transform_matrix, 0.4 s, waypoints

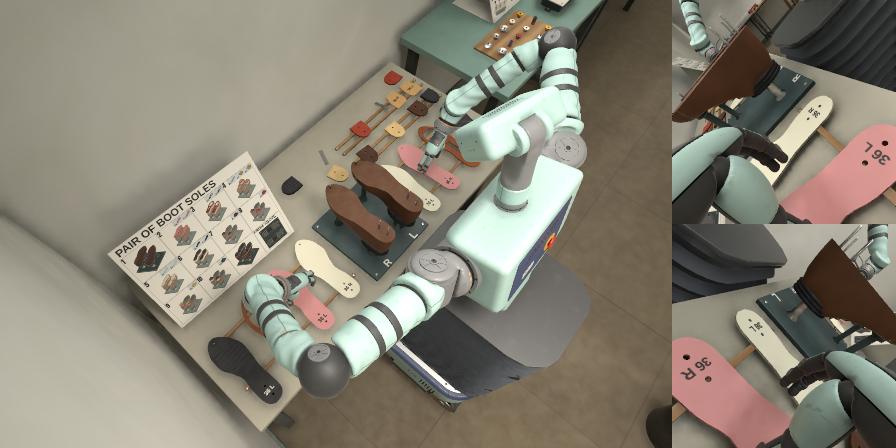R 367 -212 45, 0 0 -100, -3 100 0, 65, tips 13 1 105, 18 78 105, 3 78 105. L 360 389 68, 0 0 -100, -1 100 0, 65, tips 13 0 105, 18 -78 105, 4 -79 105. Base. Camera 32 600 1158, 32 -35 -88, -74 -67 -1
right matrix: -1.000 -0.029 -0.002 0.367 -0.029 1.000 0.003 -0.212 0.002 0.003 -1.000 0.045; gripper: 0.065; thumb: 0.013 0.001 0.105; index: 0.018 0.078 0.105; middle: 0.003 0.078 0.105
left matrix: -1.000 -0.008 0.001 0.360 -0.008 1.000 -0.002 0.389 -0.001 -0.002 -1.000 0.068; gripper: 0.065; thumb: 0.013 0.000 0.105; index: 0.018 -0.078 0.105; middle: 0.004 -0.079 0.105
base: 0.000 0.000 0.000

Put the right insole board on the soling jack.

right matrix: -1.000 -0.021 -0.003 0.368 -0.021 1.000 0.004 -0.213 0.003 0.004 -1.000 0.017; thumb: 0.013 0.000 0.105; index: 0.018 0.079 0.105; middle: 0.004 0.079 0.105
left matrix: -1.000 -0.016 0.003 0.359 -0.016 1.000 -0.002 0.389 -0.003 -0.002 -1.000 0.068; gripper: 0.066; middle: 0.003 -0.079 0.105
base: 0.000 0.000 -0.001
